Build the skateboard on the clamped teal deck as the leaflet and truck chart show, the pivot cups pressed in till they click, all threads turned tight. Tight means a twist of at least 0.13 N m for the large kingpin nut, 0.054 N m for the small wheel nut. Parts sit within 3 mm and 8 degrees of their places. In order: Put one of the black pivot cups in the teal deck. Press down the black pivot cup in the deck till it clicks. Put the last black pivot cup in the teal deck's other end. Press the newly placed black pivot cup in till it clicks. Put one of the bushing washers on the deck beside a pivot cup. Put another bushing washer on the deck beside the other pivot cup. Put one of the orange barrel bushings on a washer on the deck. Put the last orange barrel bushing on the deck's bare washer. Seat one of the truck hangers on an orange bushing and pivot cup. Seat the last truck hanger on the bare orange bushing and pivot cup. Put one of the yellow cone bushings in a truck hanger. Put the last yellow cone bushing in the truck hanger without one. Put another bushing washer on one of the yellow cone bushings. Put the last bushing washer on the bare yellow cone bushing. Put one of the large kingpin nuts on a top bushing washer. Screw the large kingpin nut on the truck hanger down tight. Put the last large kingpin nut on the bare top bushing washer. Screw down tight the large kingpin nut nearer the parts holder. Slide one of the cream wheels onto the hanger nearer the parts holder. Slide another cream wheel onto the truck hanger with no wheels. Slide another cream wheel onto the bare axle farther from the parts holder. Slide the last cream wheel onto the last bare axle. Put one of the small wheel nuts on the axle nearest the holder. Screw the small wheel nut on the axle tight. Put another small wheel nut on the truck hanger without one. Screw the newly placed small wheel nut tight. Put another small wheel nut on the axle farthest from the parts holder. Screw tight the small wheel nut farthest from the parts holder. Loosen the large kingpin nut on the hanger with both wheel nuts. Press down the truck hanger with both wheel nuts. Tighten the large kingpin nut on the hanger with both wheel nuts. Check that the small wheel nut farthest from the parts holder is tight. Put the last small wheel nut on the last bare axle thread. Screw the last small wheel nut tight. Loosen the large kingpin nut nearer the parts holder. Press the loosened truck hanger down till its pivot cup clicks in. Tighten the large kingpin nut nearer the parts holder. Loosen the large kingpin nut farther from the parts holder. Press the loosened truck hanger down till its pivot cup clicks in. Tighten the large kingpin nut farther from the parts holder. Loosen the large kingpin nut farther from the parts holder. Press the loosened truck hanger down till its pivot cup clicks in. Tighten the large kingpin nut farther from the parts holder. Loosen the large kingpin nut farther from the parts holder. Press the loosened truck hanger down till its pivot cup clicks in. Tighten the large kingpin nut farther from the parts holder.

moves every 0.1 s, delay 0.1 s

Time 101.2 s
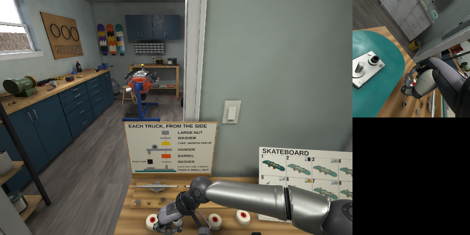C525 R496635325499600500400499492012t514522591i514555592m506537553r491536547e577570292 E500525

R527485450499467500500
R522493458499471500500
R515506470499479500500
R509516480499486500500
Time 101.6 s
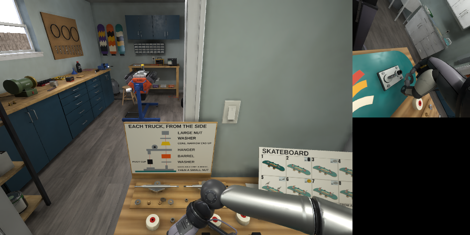C525 R504631309499600500410499457012t514522591i514555592m506537553r491536547e586572286 E500525

R505516489t499503498i501494497
Rt499501498i501496498
R500503498t499500499m500500501r500499501
Rm500500502r500499502
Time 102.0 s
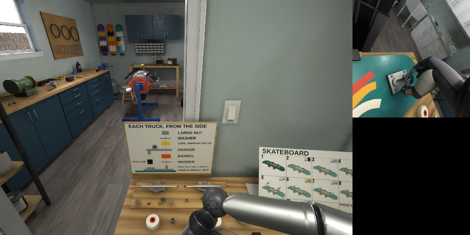C525 R507635305498600499414498449012t514522591i515555592m506537553r491536547e588574285 E500525

Rm500500503
Ri500497499r500499502
hold
hold
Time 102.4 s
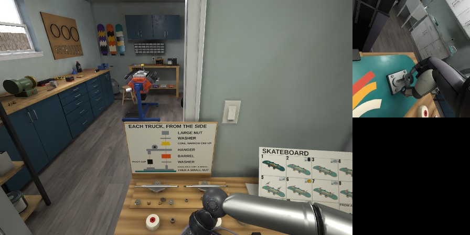C525 R507635305499600499414498449013t514521591i515554592m506537556r491535549e588574285 E500525

R498500500
hold
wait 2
R498501499499500499500
R497503499497500498500
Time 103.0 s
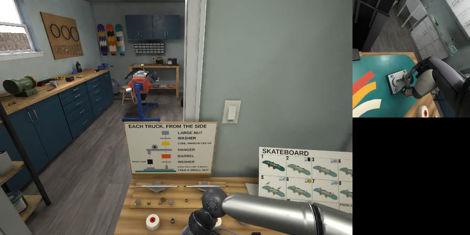C525 R506635305499600499414498449013t514521591i515554592m506537556r491535550e588574285 E500525

R497504499
R498504500
hold
R499501499
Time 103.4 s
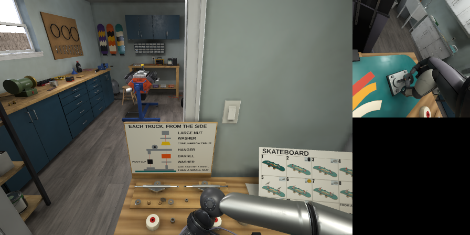C525 R506637305500600496414498449013t514521591i515554592m506537556r491535550e586575286 E500525

hold
hold
hold
R499500500499500500500
R499501500
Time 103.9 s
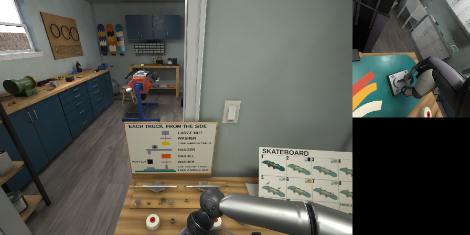C525 R506637305500600496414498449013t514521591i515554592m506537556r491535550e586575287 E500525

R499503500
R499504499
hold
hold
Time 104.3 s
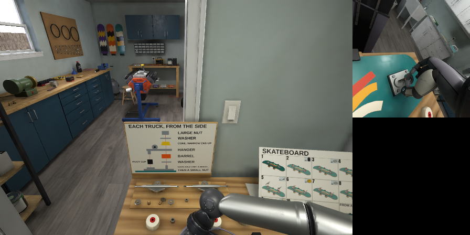C525 R506638305500600495414498449013t514521591i515554592m506537556r491535550e586575287 E500525

hold
hold
R499506500
R499512500
R499518500
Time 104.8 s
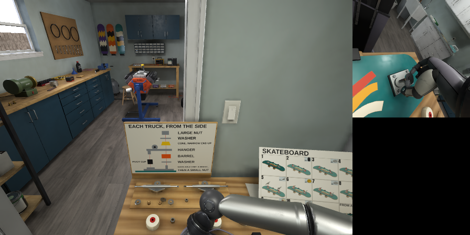C525 R506639305500600495414498449013t514521591i515554592m506537556r491535550e586576287 E500525

R499519500
R499520499
R499519499
R500517499t500503498m500499503
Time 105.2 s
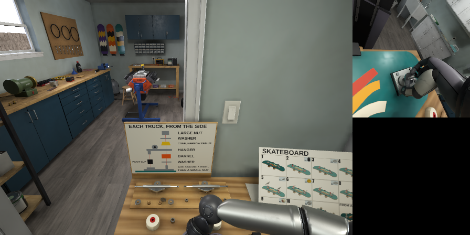C525 R506644306500600496414498449013t514521591i515554592m506538553r491535550e585578288 E500525

R501514498499499499500t500503499i501497499m500499504
Rt500504498i501496498m500499502r500501499
Ri501494498m500500499
Rt500504498i501494497m500500498r500501498
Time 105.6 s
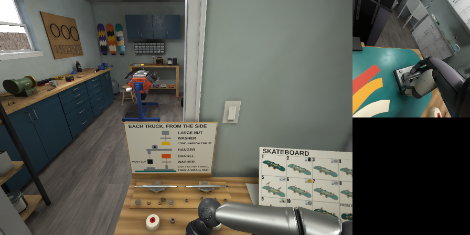C525 R506648305501600495414498449012t514522591i515555592m505537555r491535550e584579288 E500525

Ri501493497r500501498
R501500497t500502499i500496498m500500499r500500499
Rt500500499i500500501m500500501r500500501
Rt500498500i500502500
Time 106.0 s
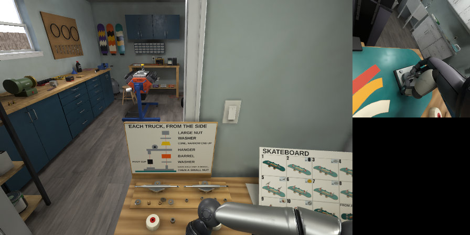C525 R506648305501600495414498449012t514522591i514554592m505538554r491536548e584579288 E500525

Rt500497500i500503500
Rt500495500i500505499
Rt499493500i499509500m500500502r500499502
Rt499496500i499507500r500499504
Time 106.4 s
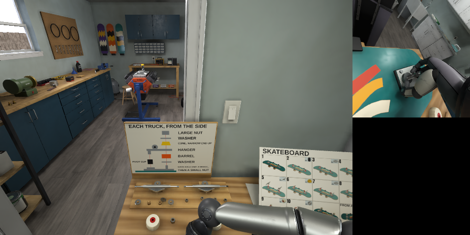C525 R506648305501600495414498449018t514518591i515558592m505538555r491536549e584579288 E500525

Rm500498506r500498505
Rm500499506
Rm500500507r500499503
R500491497m500500506
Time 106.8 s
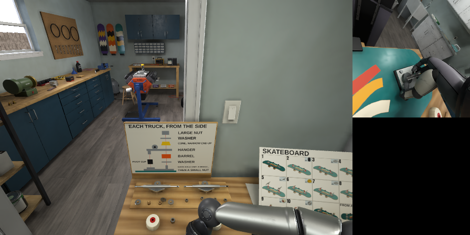C525 R506648305501600495414498449023t513515591i514564592m505536560r491534554e584579288 E500525

R500473497m500500506e507492494
R500459497
R500453497m501500502
R499459500500502500500m501500499
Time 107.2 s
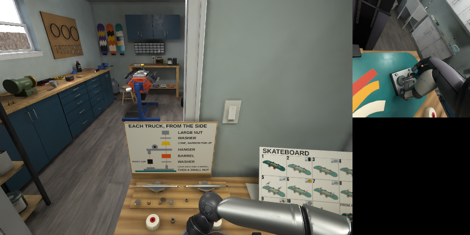C525 R506640305501600495414498449023t513515591i514564592m505537566r491533555e585577287 E500525

R498472505500504500500m500500497
R496487514500510500500m500500496
R495500525500517500500
R493510536501525499500
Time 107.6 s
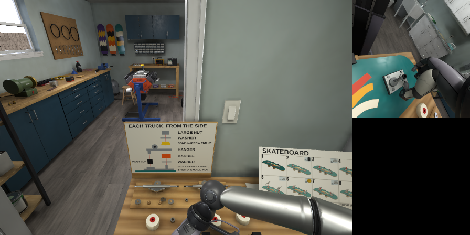C525 R505631308500600495411498454023t513515591i514564592m505537563r491533555e586572286 E500525

R491516546501532499500
R490520553501536499500e487503511
R489521557502538499500e485503512
R489522558502539499500
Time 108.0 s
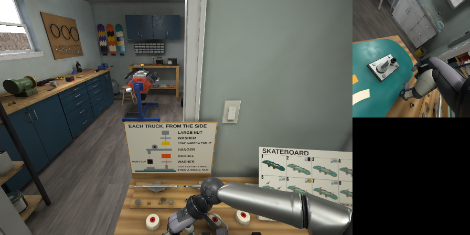C525 R503637323500600495401499489023t513515591i514564592m506537563r491533555e584572288 E500525

R489522558502540499500
R489521557502540499500
R489521558502540499500
R489521558503540499500
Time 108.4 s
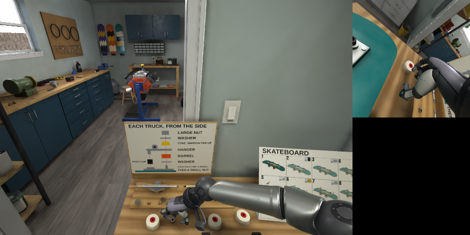C525 R499644342500600496406501533023t513515591i514564592m506537563r491533555e576572293 E500525

R489522558503540499500
R489521558503540499500e437491518
R489520558503539499500e431499515
R491515548503532499500
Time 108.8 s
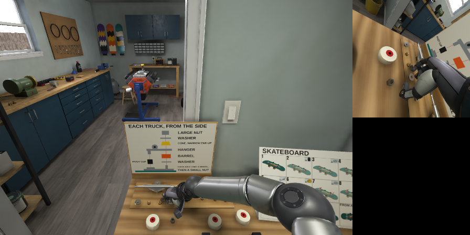C525 R496652361500600498430501572023t513515591i514564592m506537563r491533555e559568300 E500525

R493508530502520500500
R496502513502510500500
R499500503
hold
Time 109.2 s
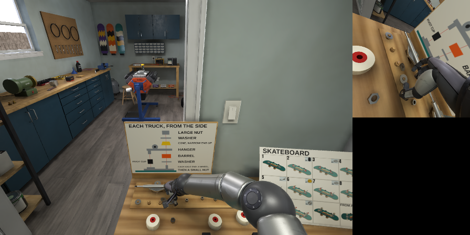C525 R494655371500600500449500586023t513515591i514564592m506537563r491533555e544570302 E500525

hold
hold
R499509503
R498519506
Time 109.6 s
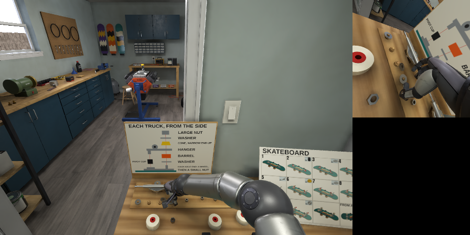C525 R494655371500600500449500586023t513515591i514564592m506537563r491533555e543569302 E500525

R498525506
R498523504
R499515501
hold
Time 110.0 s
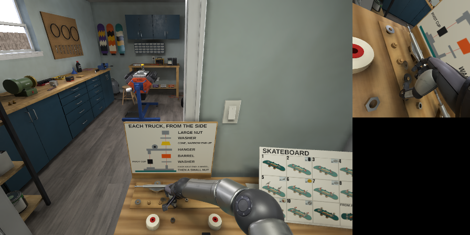C525 R493663373500600500449500586023t513515591i514564592m506537563r491533555e542576303 E500525

hold
hold
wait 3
R500499498
hold
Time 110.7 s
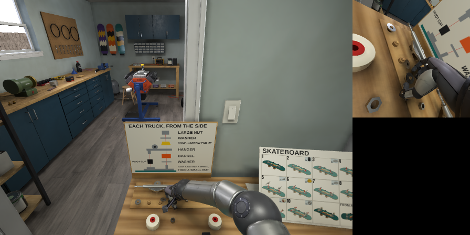C525 R493664373500600500449500586023t513515591i514564592m506537563r491533555e541578303 E500525

hold
hold
Rt500504500i500495500
Rt501505500
Ri501495500
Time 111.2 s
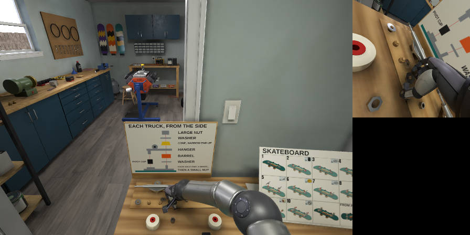C525 R493664373500600500449500586021t513516591i514562592m506537563r491533555e541578303 E500525

Ri501494500
Rt500502500i501495500
Ri500495500
Rt500503500i500494500
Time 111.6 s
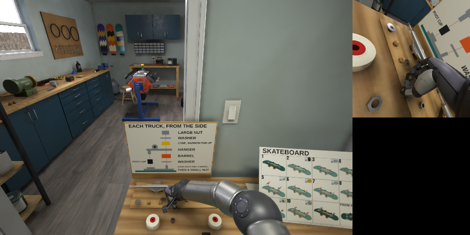C525 R493664373500600500449500586014t514520591i515556592m506537563r491533555e541578303 E500525

Rt500503500i500500499
R500499499t500502499i500499499
Ri501496498m500500499
R500498500t500503498i501494498m500500497r500500498
R499494499
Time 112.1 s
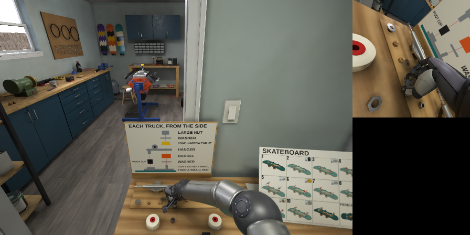C525 R493664373500600500449500586012t514522591i515555592m506537562r491533555e541578303 E500525

R499488499t500505498i501493498m500500497r500500497
R499482499i501492497m500500497
R500477499r500500498
R500470499m500500497r500500498
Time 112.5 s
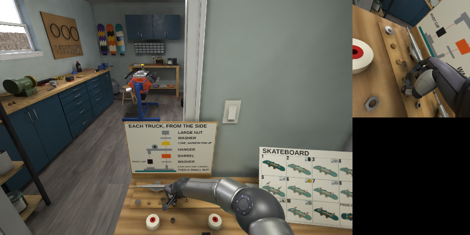C525 R493660373500600500449500586012t514522591i514554592m506537558r491534552e542575303 E500525

R500466499
R499473499m500500497r500500498
R499484498
Rm500500498r500501498
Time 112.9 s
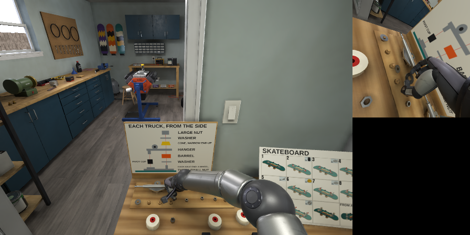C525 R493651373500600500449499586012t514521591i514554592m506537555r491534550e544569302 E500525

hold
hold
Rm500501499r500501498 B500499500
B501491500
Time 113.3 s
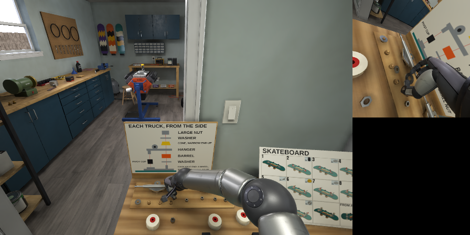C525 R493650373500600500449500586012t514521591i514554592m506537554r491535549e544568302 E500525

B502477501
B503462501
B503450501
B504444501
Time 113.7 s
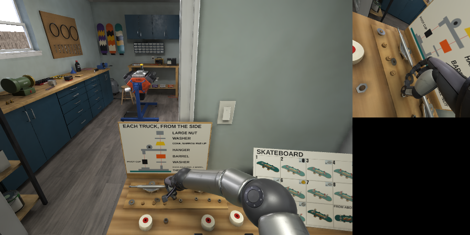C525 R494650373500600500449500586012t514521591i514554592m506538553r491535547e543568302 E500525

B504445501
B503451501
B502462501
B502478501
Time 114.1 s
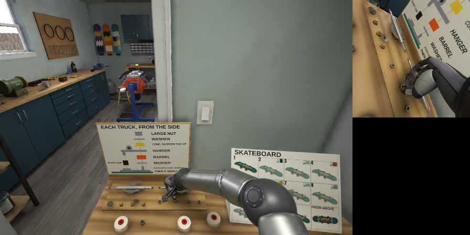C525 R493650373499600500449500586012t514521591i514554592m506538553r491535547e541568301 E500525

hold
hold
hold
hold
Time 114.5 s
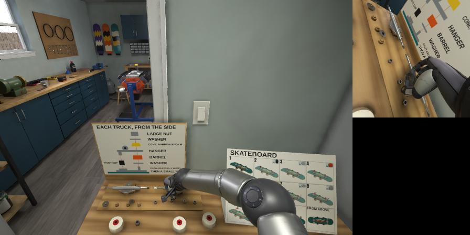C525 R493650373500600500449500586012t514521591i514554592m506538553r491535547e544568302 E500525

R503499500500500500500
hold
hold
hold
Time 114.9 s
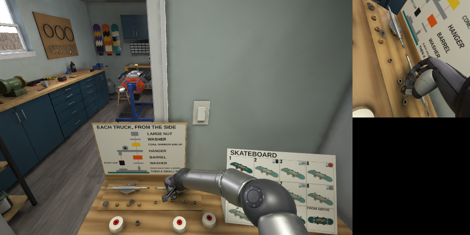C525 R493650373500600500449500586012t514521591i514554592m506538553r491535547e544568302 E500525

hold
hold
R514495483500489500500
R528491467499477500500
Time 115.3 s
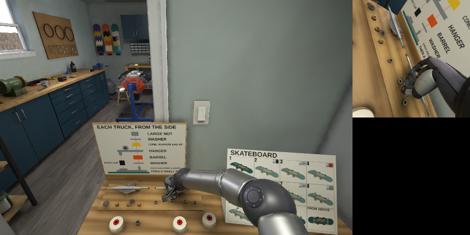C525 R493650373500600500449500586012t514521591i514554592m506538553r491535547e544568302 E500525

R540486455499468500500
R543483450499464501500
R543482450499463501500
R543483450499463501500
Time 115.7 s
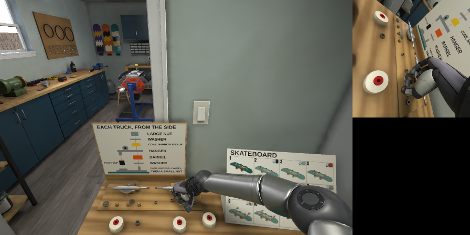C525 R506646360500600499423501564012t514521591i514554592m506538553r491535547e564568298 E500525

R543483450499463501500
R544484449499463501500
R543484449499462500500
R543485449498462500500
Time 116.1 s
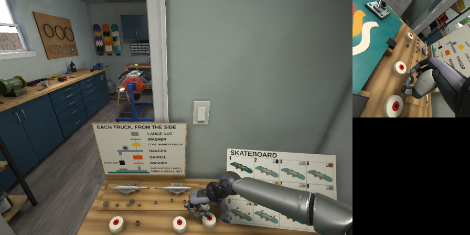C525 R521641344500600499404500527012t514521591i514554592m506538553r491535547e585573287 E500525

R543485450498462500500
R543485450498463500500e526507469
R544485450498463500500
R544485449498463500500
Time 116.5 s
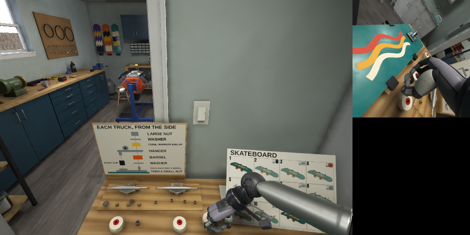C525 R536636328501600498401501485012t514521591i514554592m506538553r491535547e596575276 E500525

R544485450498463500500
R542485451498464500500
R537489457498468500500
R530493464498474499500
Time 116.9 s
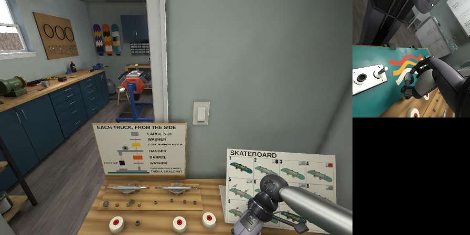C525 R550632312501600498415500447012t514521591i514554592m506538553r491535547e603576266 E500525

R522505474498481499500
R514515483499487499500
R507516491
R503510496
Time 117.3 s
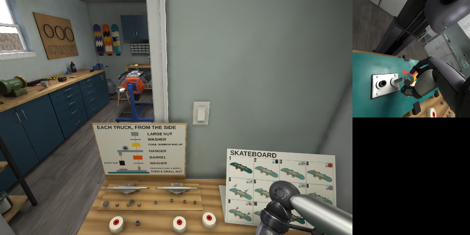C525 R558634304503600497429500430012t514521591i514554592m506538553r491535547e606577261 E500525

hold
hold
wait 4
R498499500t500506496i501493497r500501500
hold
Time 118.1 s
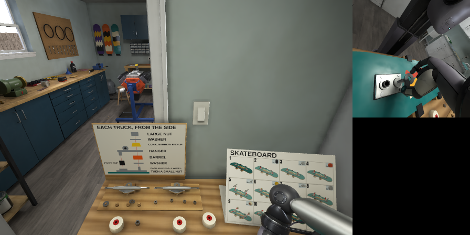C525 R559635303503600497430500429012t514521591i514554592m506538553r491535547e606578260 E500525

hold
R499500500
hold
hold
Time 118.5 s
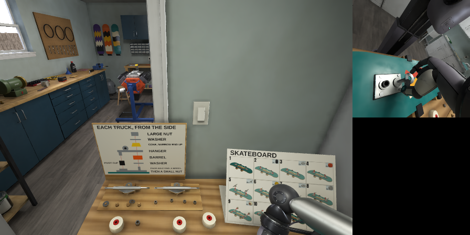C525 R558635303503600497430500429012t514522591i514555593m506538553r491536547e606578260 E500525

R498501501493500498500
R497503501487500497500
R497504502487500497500
R498504501
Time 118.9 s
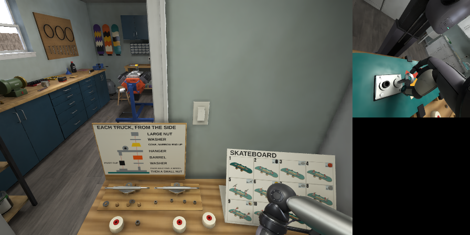C525 R558636303504600491430497429012t514522591i514555593m506538553r491536547e604577264 E500525

hold
hold
hold
hold
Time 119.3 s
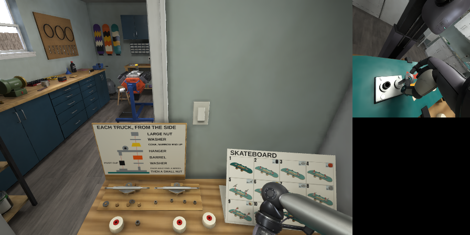C525 R558637303506599484430493429012t514522591i514555593m506538553r491536547e603577266 E500525

hold
R500500500
R500501499t500504498
R500503499
R499504499
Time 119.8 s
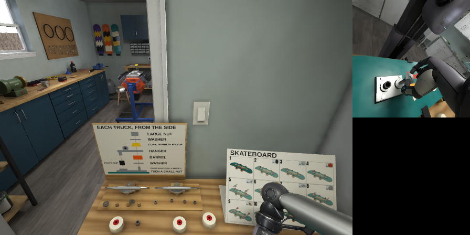C525 R558637303506599484430493429012t514522591i514555593m506538553r491536547e603577266 E500525

hold
hold
hold
hold
R499506500
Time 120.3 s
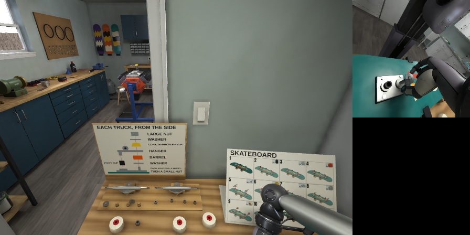C525 R558638303506599484430493429012t514522591i514555593m506538553r491536547e603578266 E500525

R499512500
R499518500
R499519500
R499520499
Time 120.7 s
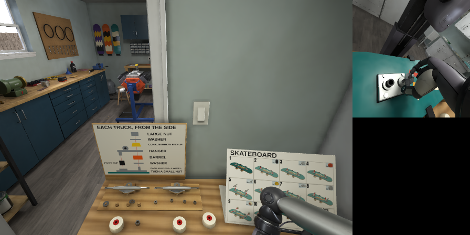C525 R558642303506599484430493429012t514522591i514555593m506538553r491536547e602578267 E500525

R499518499
R500514499
hold
hold
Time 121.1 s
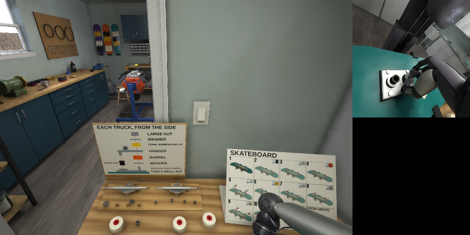C525 R558648303506599484430493429012t515522591i514555593m506538553r491536547e602580269 E500525

hold
hold
Rt499502499i501496498
Rt500501500i500499500
Rt500498500i500502500
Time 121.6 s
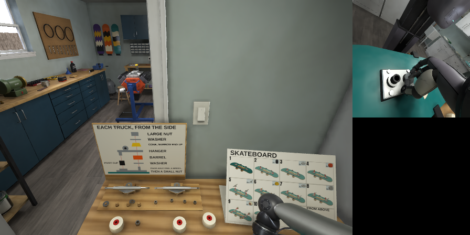C525 R558648303506599484430493429012t515522591i514555593m506538553r491536547e602580269 E500525

Rt500497500i500503500
Rt500495500i500505500
Rt499492501i499509499m500500502r500499502
Rt499495500m500500504r500498505
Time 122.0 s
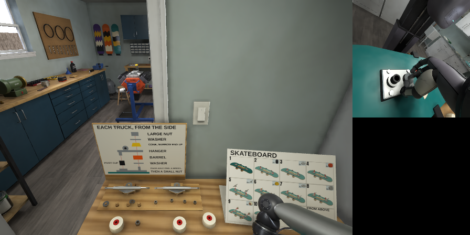C525 R558648303506599484430493429017t515519591i514559593m506538553r491536547e602580269 E500525

Ri499505499m500499505r500498506
Ri500501499m500499509r500499505
Rm500500508r500500504
R499490499m499501508
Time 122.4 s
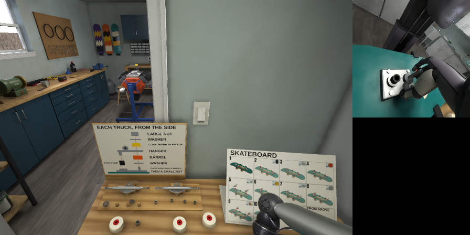C525 R558648303506599484430493429023t514514591i513564592m506536559r491534553e602580269 E500525

R499473499m499501507e504498493
R499456499e505493490
R499447499
R499454499m500500499
